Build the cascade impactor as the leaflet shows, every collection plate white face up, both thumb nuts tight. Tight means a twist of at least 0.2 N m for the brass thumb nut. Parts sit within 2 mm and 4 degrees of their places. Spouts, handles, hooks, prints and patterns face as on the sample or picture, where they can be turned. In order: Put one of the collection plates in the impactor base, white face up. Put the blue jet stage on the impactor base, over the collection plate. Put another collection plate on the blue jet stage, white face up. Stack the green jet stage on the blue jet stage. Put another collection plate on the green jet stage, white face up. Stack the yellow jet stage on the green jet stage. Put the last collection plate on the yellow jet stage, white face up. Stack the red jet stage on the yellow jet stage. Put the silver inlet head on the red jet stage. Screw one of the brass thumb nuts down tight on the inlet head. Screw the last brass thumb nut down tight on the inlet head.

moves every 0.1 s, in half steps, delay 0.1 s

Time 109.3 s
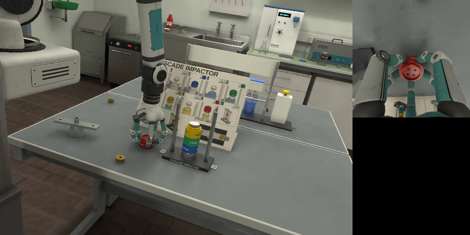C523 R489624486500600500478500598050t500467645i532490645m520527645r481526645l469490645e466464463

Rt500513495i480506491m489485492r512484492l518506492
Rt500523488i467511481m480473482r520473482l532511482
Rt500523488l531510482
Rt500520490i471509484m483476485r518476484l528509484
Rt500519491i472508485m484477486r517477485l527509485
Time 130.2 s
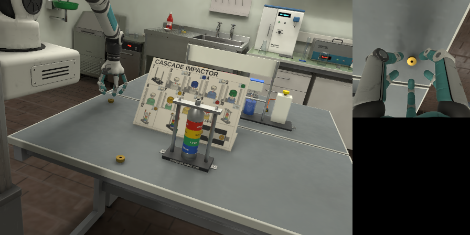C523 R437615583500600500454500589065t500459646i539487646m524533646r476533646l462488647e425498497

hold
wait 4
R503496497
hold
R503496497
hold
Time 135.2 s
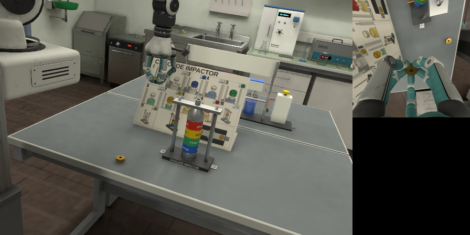C523 R496568497500600501401500484023t500481645i518494645m512516645r488516645l481494646e445435442

R567476413497472499500
R557482426499478498500
R546486441499484498500m483482485
R533490459499490498500
R519494473500494500500
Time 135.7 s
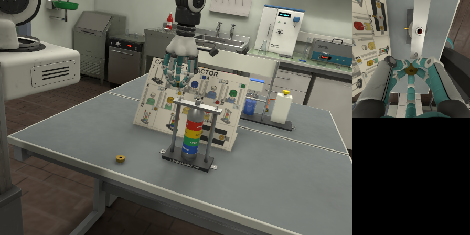C523 R512563477500600500407500464023t500481645i518494645m512516645r488516645l481494646e448433434

R508496486500496500500
hold
hold
hold
hold
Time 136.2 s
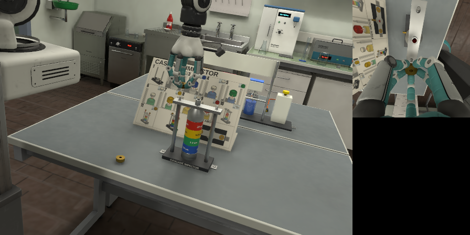C523 R513563475500600500408500461023t500481645i518494645m511516645r488516645l481494646e449433434

hold
R497498499
R497500499
hold
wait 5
R497510497
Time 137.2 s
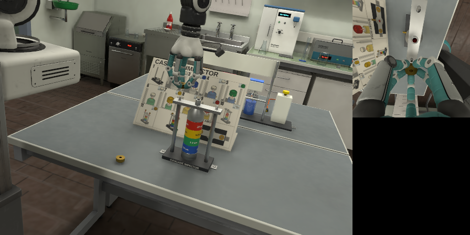C523 R513563475500600500408500461023t500481645i518494645m511516645r488516645l481494646e449433434

R494522496
R495532498
R497534499
R499530496
R499520496
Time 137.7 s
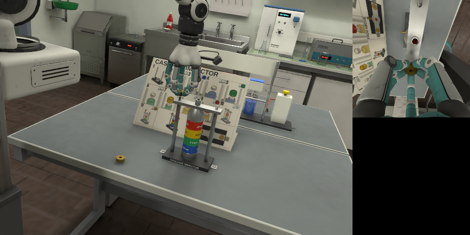C523 R513571475500600500408500461023t500481645i518494645m511516645r488516645l481494646e453436436

R499512496i479507487r516483486
R497508499
R497506499
hold
hold
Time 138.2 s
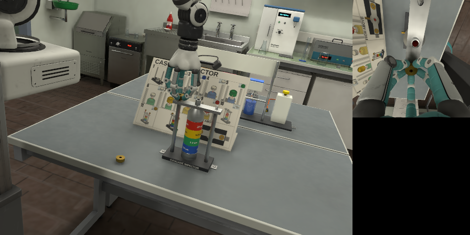C523 R513573475500600500408500461023t500481645i518494645m511516645r488516645l481494646e454437437

R497502497498530501500
R497502497498562501500
R497502497500586500500
R497502497500600500500
R497502497500608500500
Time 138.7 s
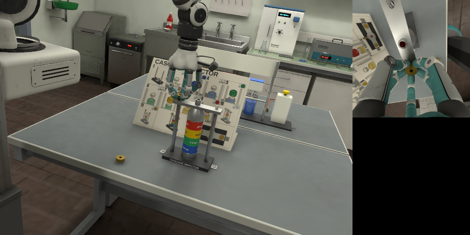C523 R513573475500600500402500518023t500481645i518494645m511516645r488516645l481494646e453437437

R497502499500610500500t500518489m483481484l526506483
R497502499500610500500
R497502499500608500500
R497502499500608500500i478507487r516482485
R497502499501610502500i478507486l526507482
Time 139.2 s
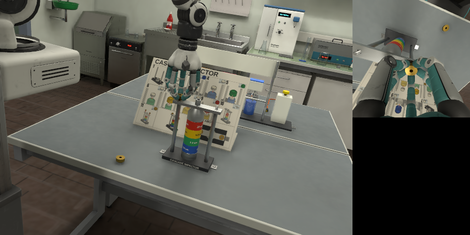C523 R513573475501600500461500592023t500481645i518494645m512516645r488516645l481494646e453437437

R499502498501610502500
R499502498500610500500
R499502498500610500500m482480483r516481484
R499502498500608500500
R499502498500608500500
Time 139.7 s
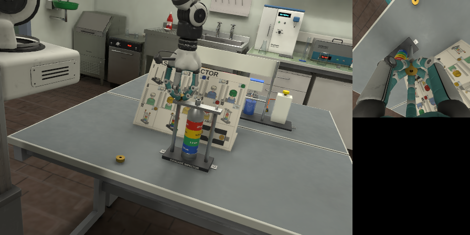C523 R513573475500600500556500583023t500481645i518494645m512516645r489516645l482495645e453437437

R499502498500610500500t500519489i477508485m481480482l527506482
R499502498500610500500
R499502498500610500500
R499502498500608500500
R499502496500608500500
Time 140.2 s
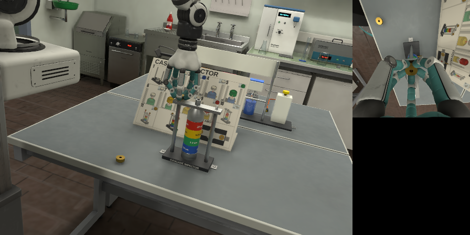C523 R513573475500600500600500498023t500481645i518494645m512516645r489516645l482494645e454437437

R499500496500610500500
R499500496500610500500
R499502496500610500500t500518489i478508486m481481483r516481485l527505483
R499500496500608500500
R499500496500608500500
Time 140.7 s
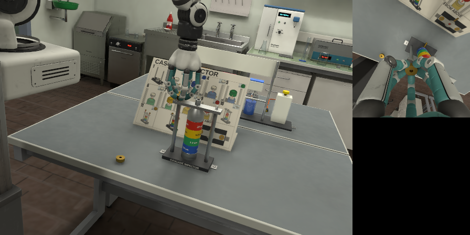C523 R513573475500600500552500415023t500481645i518494645m512516645r489516645l482494645e454437437

R499502496500608500500
R499500496500608500500
R499500496500608500500
R499500496500608500500
R497500497500598500500
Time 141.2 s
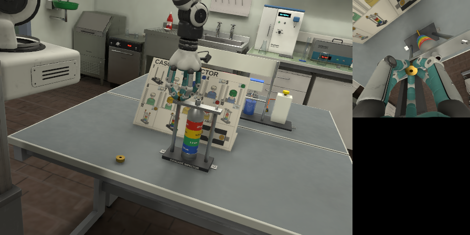C523 R513573475500600500457500410023t500481645i518494645m511516645r488516645l482494645e454437437

R497500497500584500500
R497500497500554500500
R497500497500522500500
hold
Rl526507482
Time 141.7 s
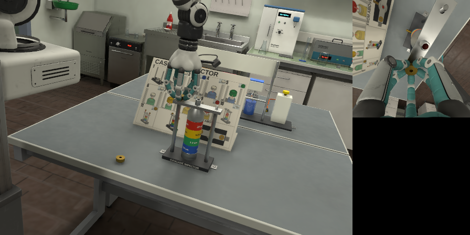C523 R513573475500600500424500435023t500481645i518494645m511516645r488516645l482494645e454437437

Rt500517490i480507488m484482485r514483487l524506484
R497500497498500501500t500508496i491503495m492492494r507492495l512503494
Rt500499500i500500501m499500500r501500500l501500500
R497502497500500500500i501500500m500501500r500501500l500499500
R497502497500498500500r500501500l499500500
R497502497500494500500t500500499i500500499m500501499r500501499
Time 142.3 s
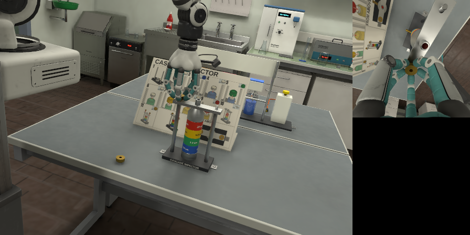C523 R513573475500600500424500436026t500479646i520493646m512517646r487517645l480493646e454437437

R499502498500488500500t500499499i501500499m501501499r499502499l499500499
R499500498500472500500t500495500i505499500m503504500r497504500l495498500
R497500499500454500500t500493501i507498500m504505501r496506501l493498500
R497498499500430500500i506498501
R499498498500406500500t500497501r499502502l497499501
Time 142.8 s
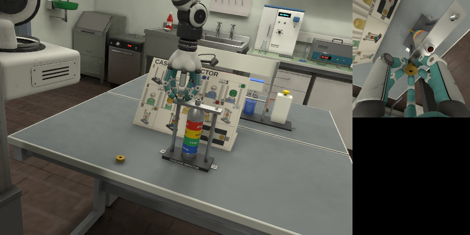C523 R512574475500600500450500414038t500472646i525492646m516522646r484522646l474491646e454437437

R499498498500394500500
R499498498501392502500r500500501
R499498498501392502500
R499498498500394500500
R499498498502394499500
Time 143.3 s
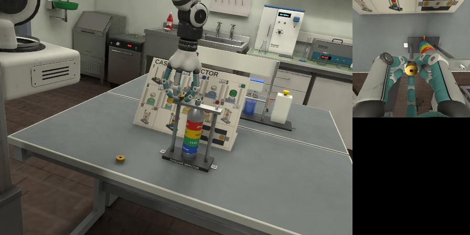C523 R513574475500600499544500410040t500471646i527492646m516523646r483523647l473491647e454437437

R499498498502392499500
R499498498500392500500
R499498498500392500500
R499498498500392500500
R499498498500392500500
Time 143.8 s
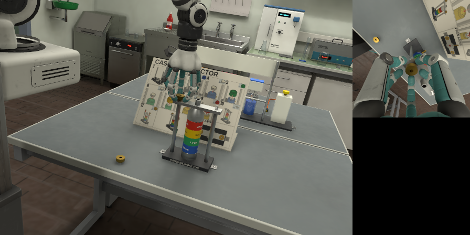C523 R513574475500600500599500489040t500471646i527492646m516523646r483523647l473491647e454437437

R499498498500392500500
R499498498500392500500
R499498498500392500500
R499498498500392500500
R499498498500392500500
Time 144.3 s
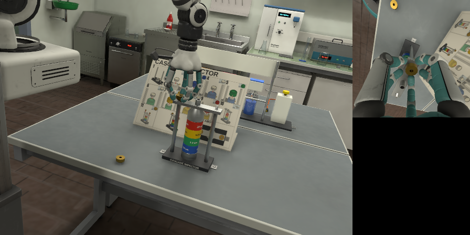C523 R513573475500600500563500577040t500471646i527492646m516523646r483523647l473491647e454437437

R499498498500392500500
R497498499500392500500
R497498499500392500500
R499498498500392500500
R499498498500392500500
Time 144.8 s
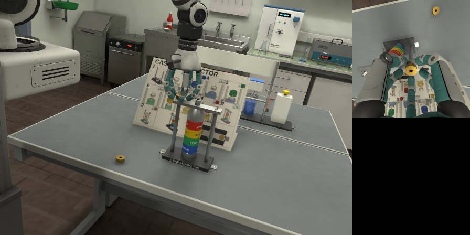C523 R513573475500600500469500595040t500471646i527492646m516523646r483523647l473491647e454437437

R499498498500392500500
R499498498500392500500
R499498498500392500500
R499498498500392500500
R499498498500392500500
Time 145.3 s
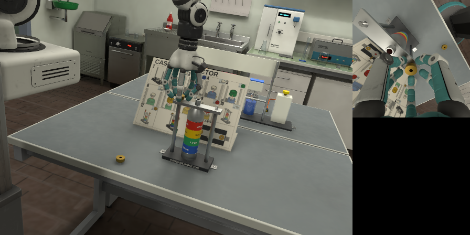C523 R513573475500600500403500525040t500471646i527492646m516523646r483523647l473491647e454437437

R499498498500400500500
R497500499502414499500
R497500499502436499500
R499498496500468500500
hold
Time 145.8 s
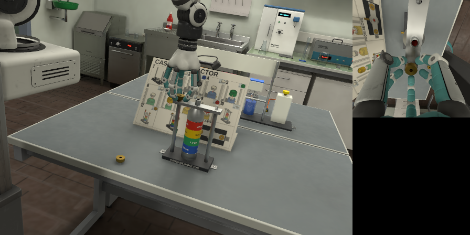C523 R513573475500600500408500460040t500471646i527492646m516523646r483523647l473491647e453437437

hold
R500498500500502500500t500501500r501498500l502501500
Rt500505500i496501501m498497501r503495500l505502500
R499498498500502500500l505502500
Rt500505500i496501500m497496500r504495500l505502500
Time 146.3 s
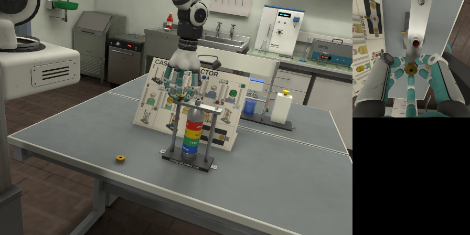C523 R513573475500600500408500460034t500475647i525492647m515521647r485520647l476492647e453437437

Rt500505500i494502500m497495500r503496500l506502500
R499500498500506500500t500503500i497501499m498497499r501499499l502501499
R499500498500530500500t500506497i490503495m494492495r506491495l510503495
R499500498500556500500t500511493i484505490m490486490r511485489l517505489
R499498498500582500500i485505491l516504491
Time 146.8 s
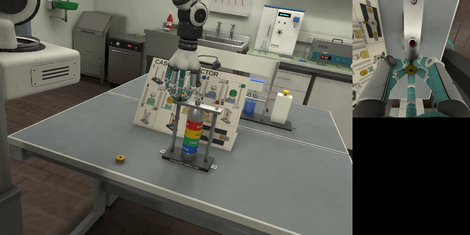C523 R513574475500600500402500481024t500479646i519494645m512516645r488516646l481494646e454437437

R499496498500598500500t500512494i484506491m490487491r511484489l518505490
R499496496500606500500t500515491i478507486m487483487r513479485l522507486
R499496496500608500500t500520488i472509481m483478481r517474479l528509480
R499496498500608500500t500521486i471509479m482476479r518473477l530510478
R499496498499608498500t500521487m483477480
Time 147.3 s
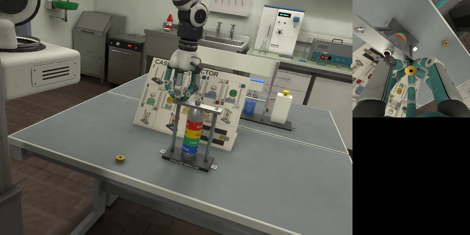C523 R513574475499600500428500569022t500480645i518495645m511515644r489516645l481494645e454437437

R499496496499608498500r517473478
R499496496500608500500t500521487i471508479m483476480r517472477l530510478
R499496496500608500500
R499496496500608500500
R499496496500608500500
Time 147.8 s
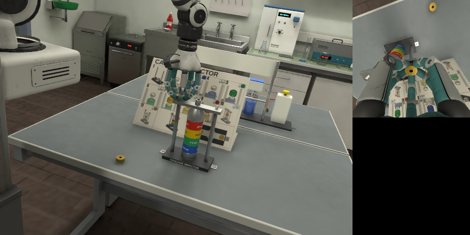C523 R513574475500600500519500598022t500481645i518495645m511515644r489516645l482494645e454437437

R499496496500608500500
R499496496500608500500
R499496496500608500500
R499496496501608502500
R499496496501608502500
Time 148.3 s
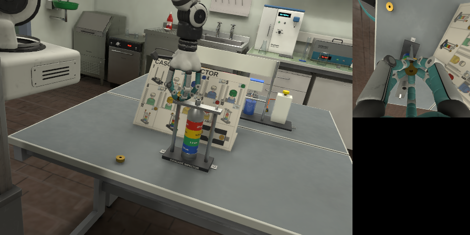C523 R513574475500600500593500537022t500481645i518495645m511515644r490516645l482494645e454437437

R497496497500608500500
R497496497500608500500i471507479r516472477
R497496497500608500500
R497496497500608500500
R497496497500608500500
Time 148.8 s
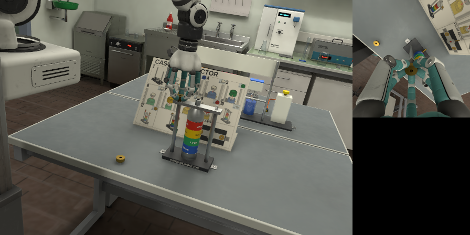C523 R513574475500600500582500442022t500480645i518495645m511515644r490516645l482494645e454437437

R497496497500608500500
R497496499500608500500
R497496499500608500500m482477480r515471477l529511478
R497496499500608500500
R497496499500608500500
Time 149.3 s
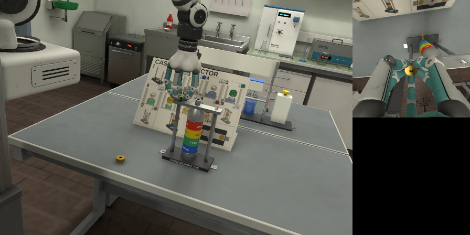C523 R513574475500600500496500400022t500480645i518494645m511515644r489515645l482494645e454437437

R497496499500608500500
R497496499500598500500
R499496498500582500500
R499496498500552500500
R499496498500522500500
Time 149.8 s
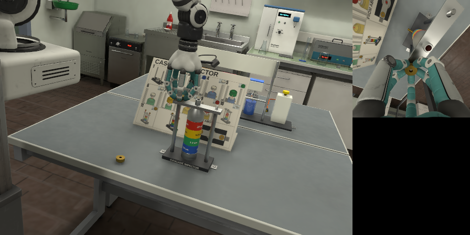C523 R513574475500600500426500432022t500480645i518495645m511515644r489515645l482494645e454437437

Rt500518489i475505484m486480485r512475482l525511483
Rt500515492i479503488m489484489r509478486l521509487
hold
hold
R499496498i480504488r511479486
R499494498
Rt500515492i480503489m489485490r511480487l520509487
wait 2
R499496498500502500500t500509495i487502493m493490494r507487492l513506492
Rt500502499i497501499m498498499r502497499l503501499
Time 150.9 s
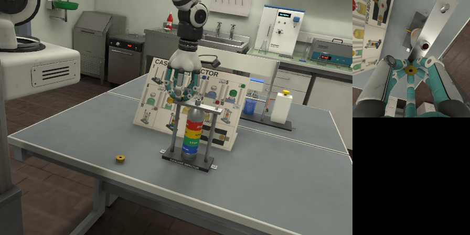C523 R513574475499600500424499434023t500480645i519494645m511515645r488515646l481494646e454437437

Rt500499500i501500500m500501500r499500500l499500500
R499496498500498500500m500501500r499500500
R499496498500492500500t500500499m501500499r499500499
R499498498500486500500t500499499i501500499m501500499r499500499l500500499
R497498499502468499500t500497499i503499499m502503499r498502499l497499499
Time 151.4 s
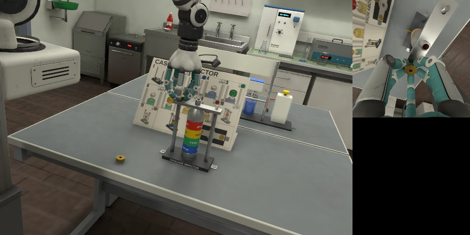C523 R513573475499600500428499431027t500478645i520494646m512517645r486517646l479493646e454437437

R497498499502448499500t500496500i504498499m503504499r498503499l496499499
R499498498500424500500t500498500i503498500m502503500
R499498498500404500500t500498501i503499501m502502501r498503501l497499501
R499498498500394500500m502502502r499503501
R499498498500392500500t500498501i502499501l498500501
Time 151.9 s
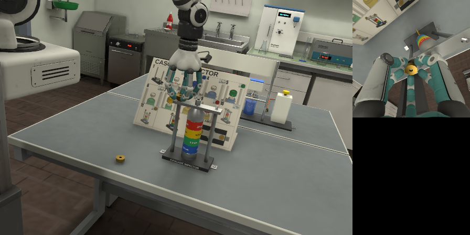C523 R513573475500600500493500400036t500474646i525492645m515521645r484521646l474491646e454437437

R499498498500392500500i502499501m501502501
R497500499500392500500
R497500499500392500500r500501500
R499498498500394500500
R499498498501394502500
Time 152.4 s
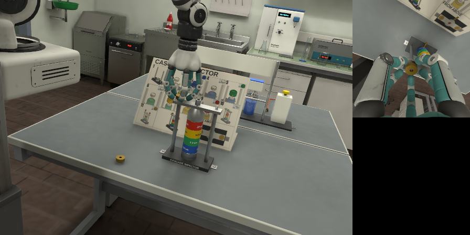C523 R513573475500600499580500440039t500473646i526491646m516522646r484522646l473492646e454437437

R499498496501392502500
R499498498502392499500
R499498498502392499500
R499498498500392500500
R499498498500392500500
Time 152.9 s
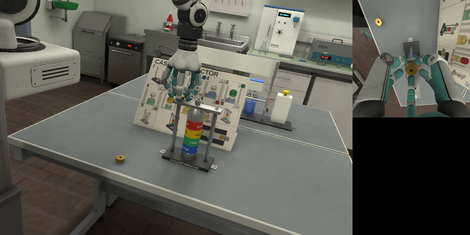C523 R513573475500600500594500534039t500473646i526491646m516522646r484523646l473492646e454437437

R499498498500392500500
R499498498500392500500
R499498498500392500500
R499498498500394500500
R499498498500394500500
